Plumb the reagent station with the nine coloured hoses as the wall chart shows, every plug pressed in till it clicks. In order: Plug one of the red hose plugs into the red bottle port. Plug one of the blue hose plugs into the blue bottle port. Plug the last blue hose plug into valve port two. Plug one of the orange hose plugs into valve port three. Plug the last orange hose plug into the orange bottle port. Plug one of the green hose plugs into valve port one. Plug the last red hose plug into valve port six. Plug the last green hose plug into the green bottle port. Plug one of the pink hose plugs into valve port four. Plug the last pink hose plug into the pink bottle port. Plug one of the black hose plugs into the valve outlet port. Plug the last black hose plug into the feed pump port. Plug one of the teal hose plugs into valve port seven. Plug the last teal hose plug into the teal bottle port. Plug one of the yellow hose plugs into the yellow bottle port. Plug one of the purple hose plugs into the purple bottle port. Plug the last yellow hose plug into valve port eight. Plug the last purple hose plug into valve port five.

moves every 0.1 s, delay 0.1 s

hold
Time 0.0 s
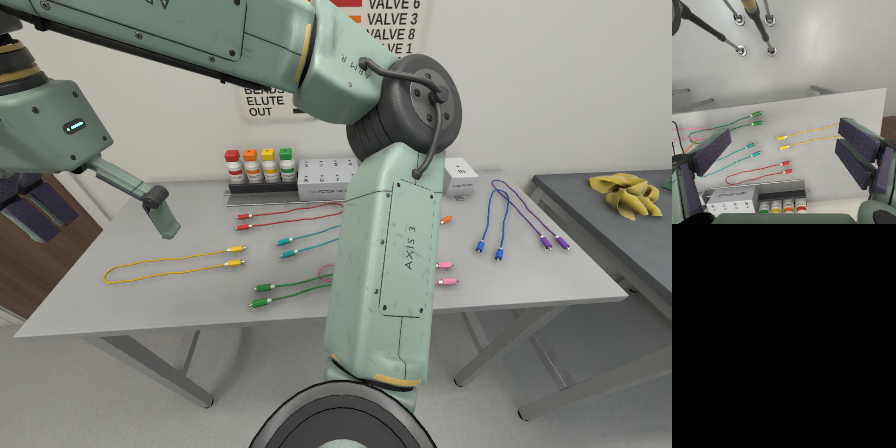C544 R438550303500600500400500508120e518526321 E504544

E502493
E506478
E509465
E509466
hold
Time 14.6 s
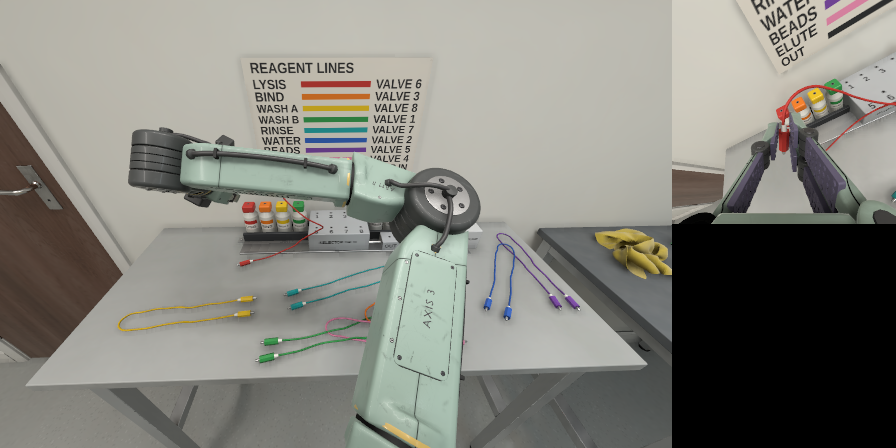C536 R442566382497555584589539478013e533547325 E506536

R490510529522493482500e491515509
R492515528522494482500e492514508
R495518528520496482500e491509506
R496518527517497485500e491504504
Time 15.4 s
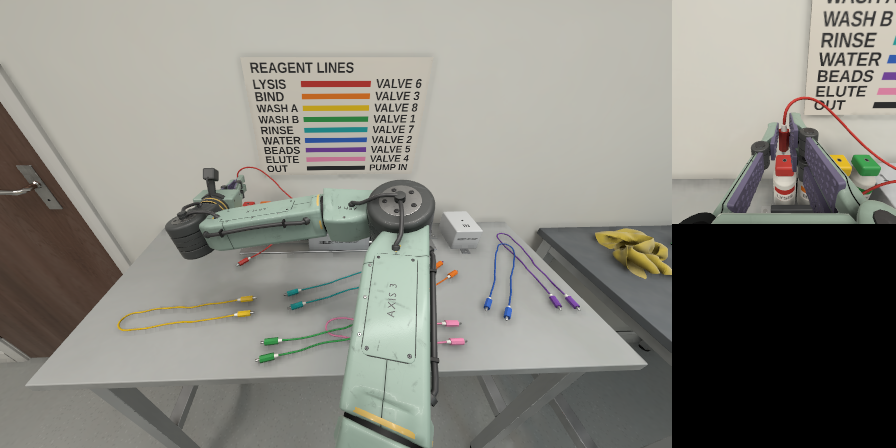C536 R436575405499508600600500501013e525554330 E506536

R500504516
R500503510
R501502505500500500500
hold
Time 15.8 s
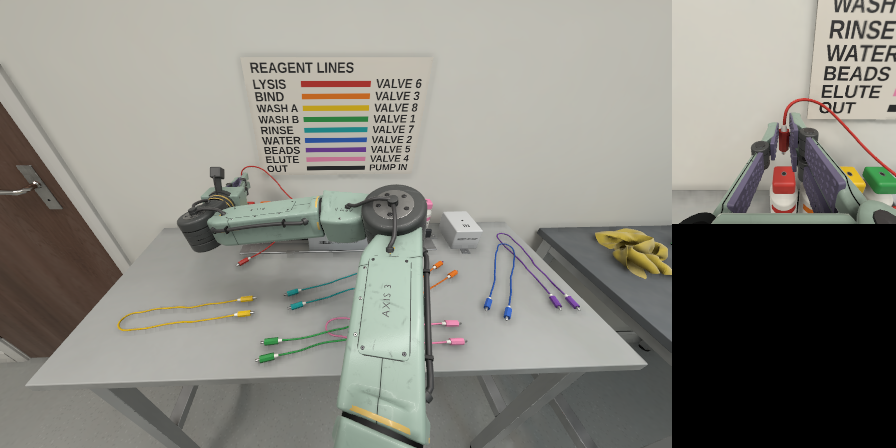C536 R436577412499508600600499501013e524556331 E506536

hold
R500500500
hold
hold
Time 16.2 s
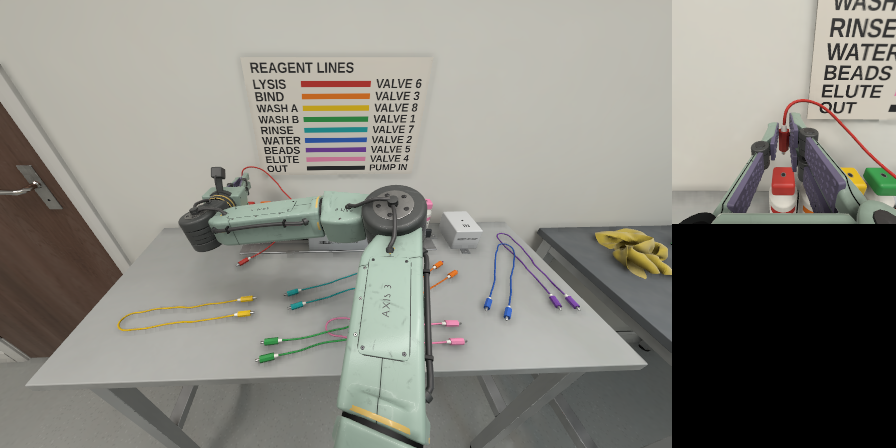C536 R436577412499508600600499501013e524556331 E506536

hold
hold
hold
hold
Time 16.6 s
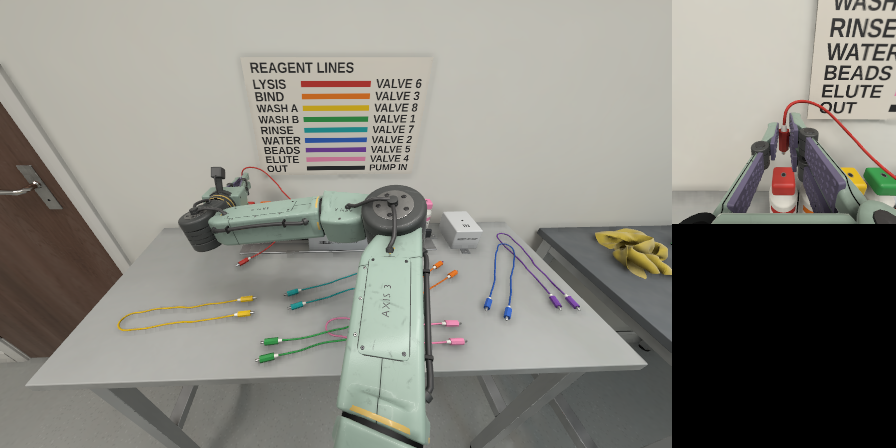C536 R436577412499508600600499501013e524556332 E506536

R500502500
R500507499
R500511499
R500512499
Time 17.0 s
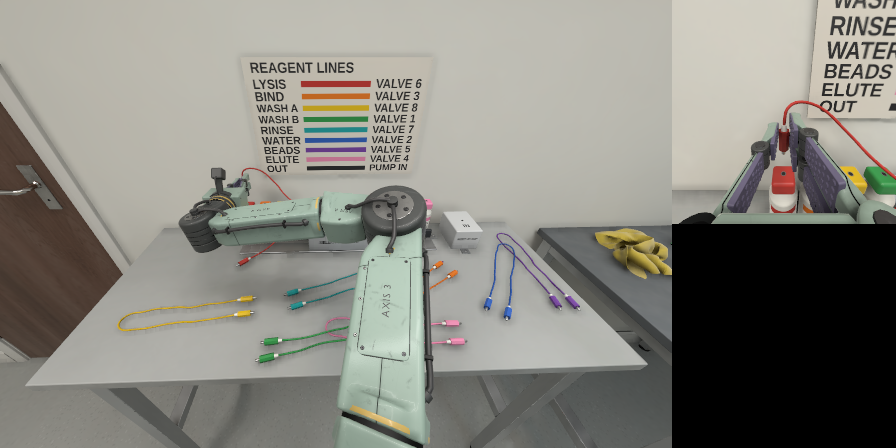C536 R436578412499508600600499501013e524557332 E506536

R500512499
R500509499
hold
hold
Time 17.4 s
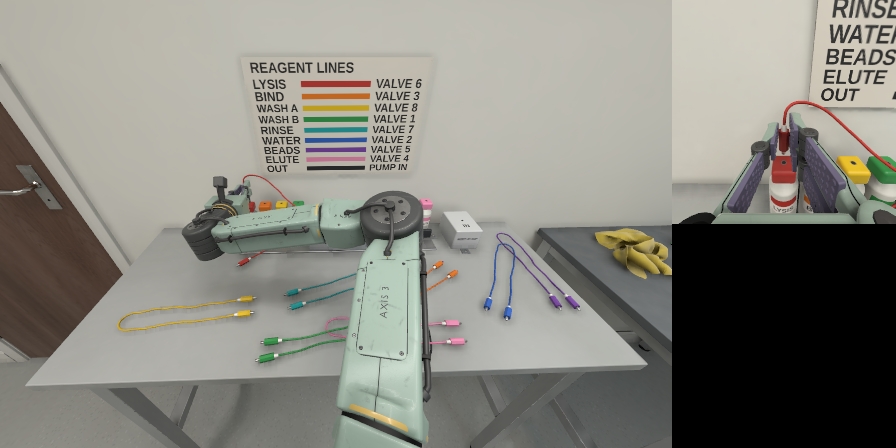C536 R436583412499508600600499501013e523559332 E506536

hold
hold
R501503500500500499500
R501506500
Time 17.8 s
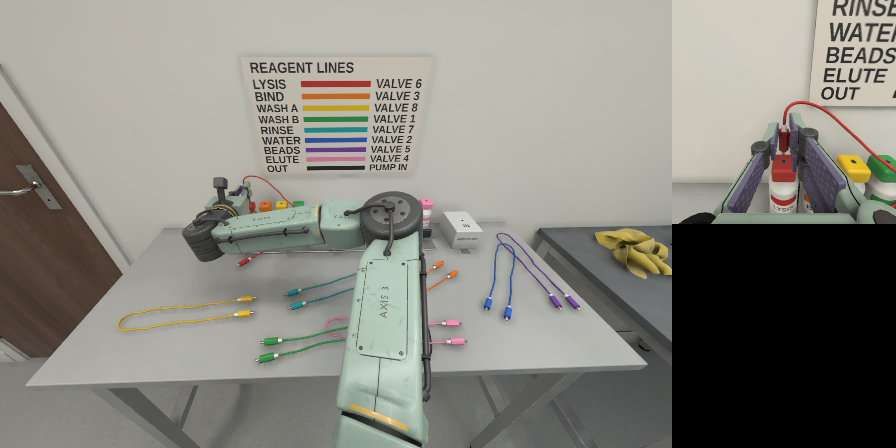C536 R436583412499508600600499501013e523559332 E506536

R500508500
R500508500
R500508500
R500508500e498502501
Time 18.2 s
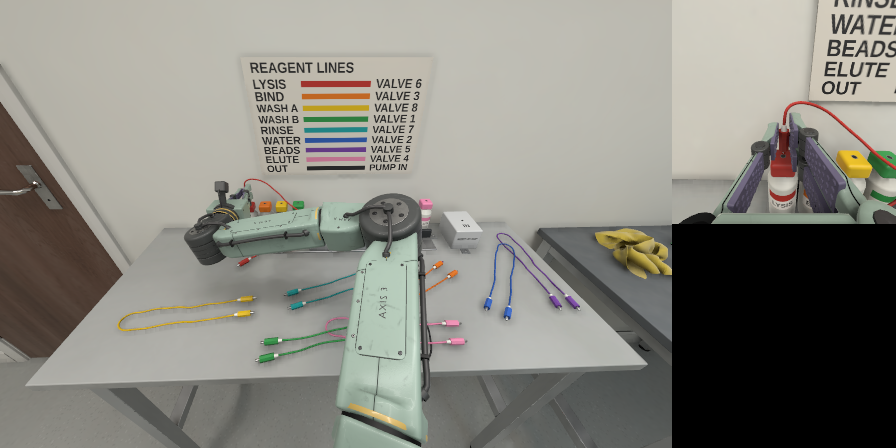C536 R437586412499508600600498501013e523561333 E506536

R500509500e498501501
R500510500
R500511501
R500511501
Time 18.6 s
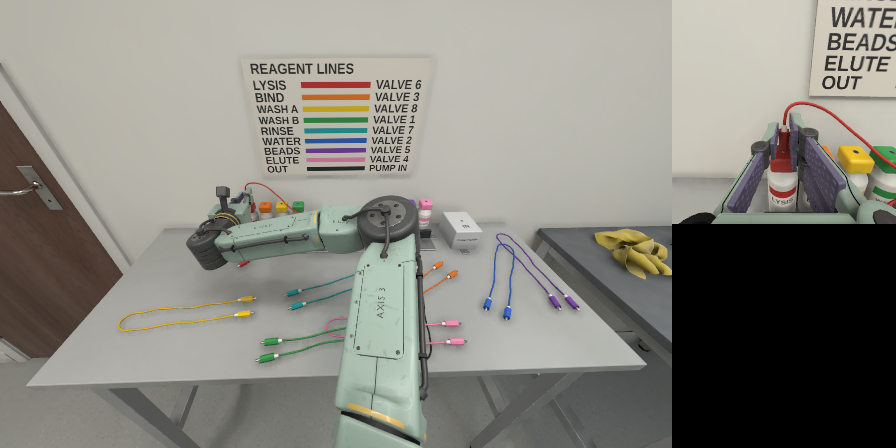C535 R436588412499507600600499501013e523562333 E506536

hold
hold
R500503501
R500499501
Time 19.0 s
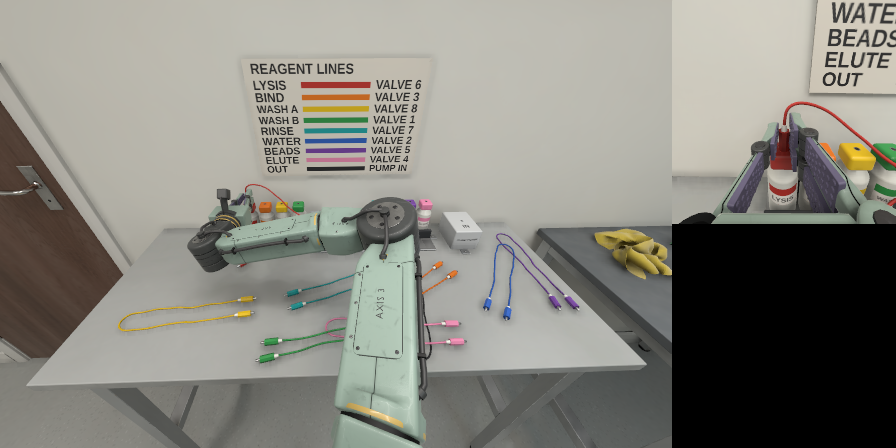C535 R436589412499506600600499501013e523562334 E506536

hold
R500498500
hold
hold
R500499500501500500514
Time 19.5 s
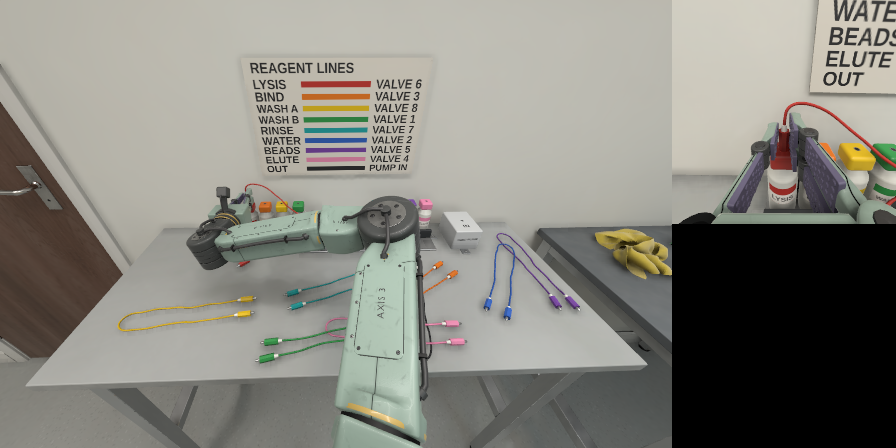C536 R437589412499508600600498501013e523562333 E506536

R500499500501500500512
R500501499500500500500
R500501497
R500500490
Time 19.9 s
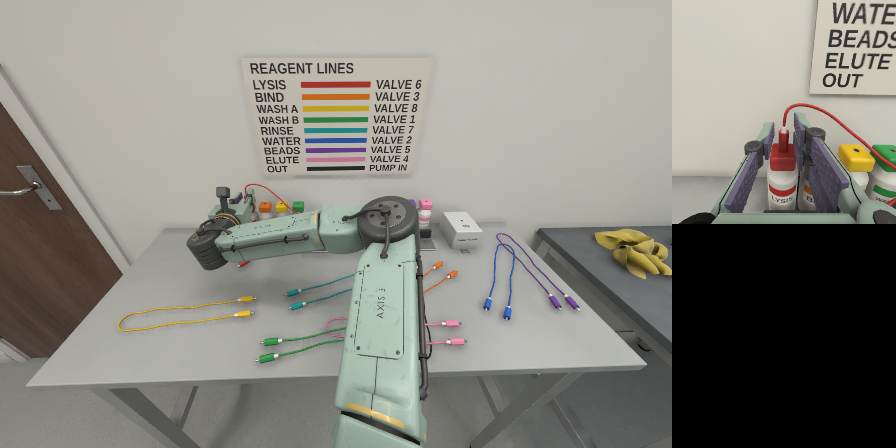C536 R437589412499508600600498501025e523562333 E506536

R501499484
R501498477
R501497472499500500500
R501496466495500500500
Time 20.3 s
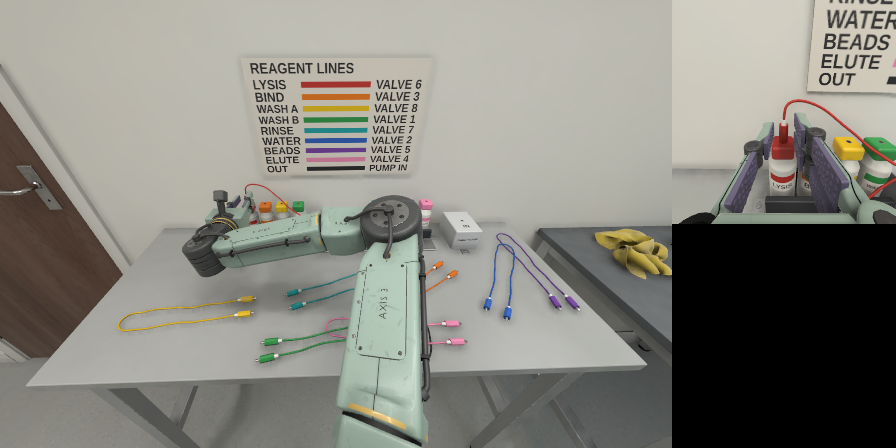C536 R437588405499508600600499501025e524561333 E506536

R501494462491500499500e504487495
R501492457485501499500e504483494
R501490454480501499500
R501488450476500500500
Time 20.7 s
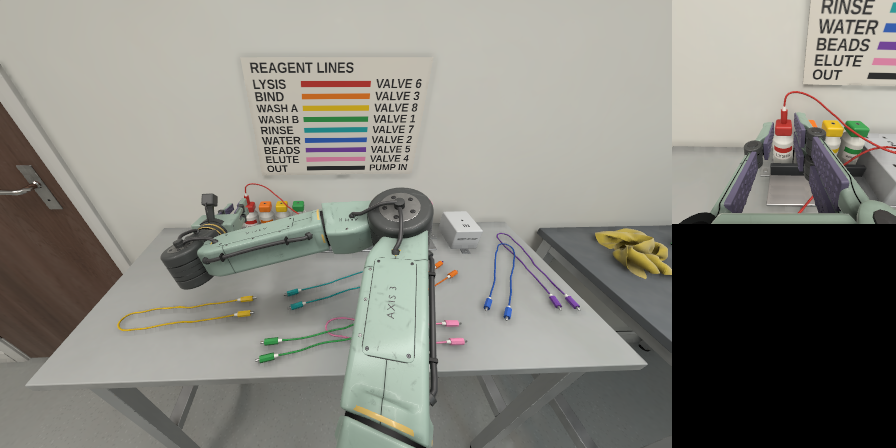C536 R437586390499520598600498502025e526556331 E506536

R503488450476500500520
R509488452477501500500
R518489456479502501500
R533491464481503503500e528502491
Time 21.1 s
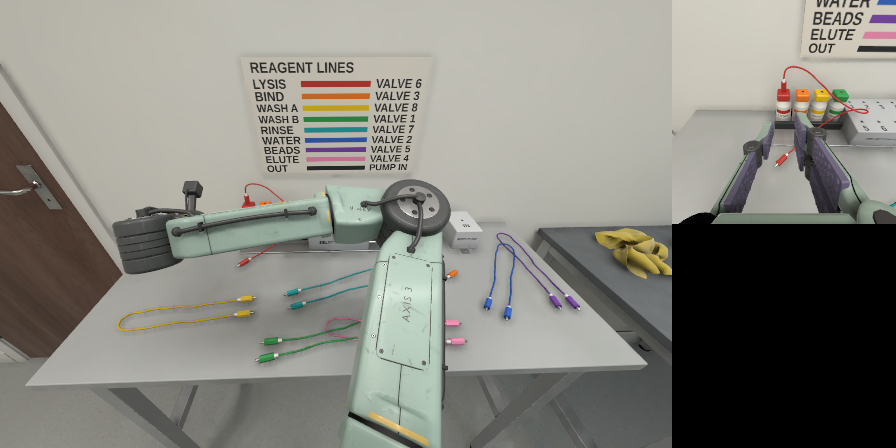C536 R438581370499550587600500502029e529552329 E506536

R547495475485504504500e546494479
R557499484487505505500e556499472
R563501488488505506500e564500461
R564504492487505506500e562511459
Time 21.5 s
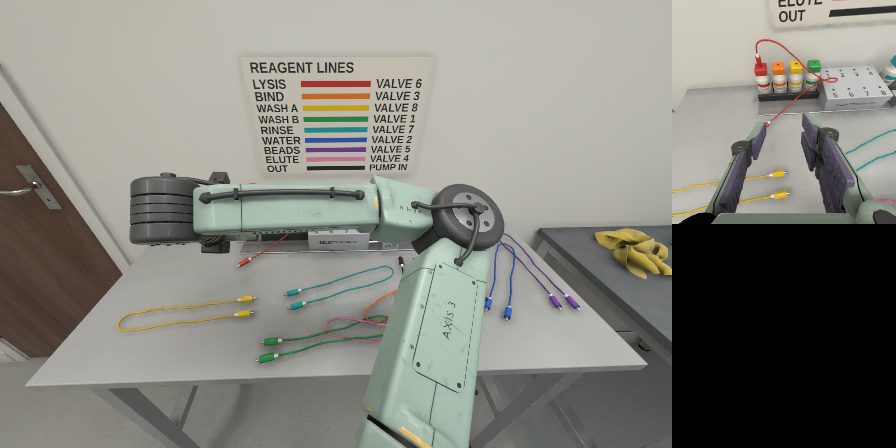C536 R456578358499568574600505496045e545552321 E506536

R566505493487506505500e557520459
R564506494488506505500e551516453
R563506496488507505500e546513450
R564506496488507505500e539520453
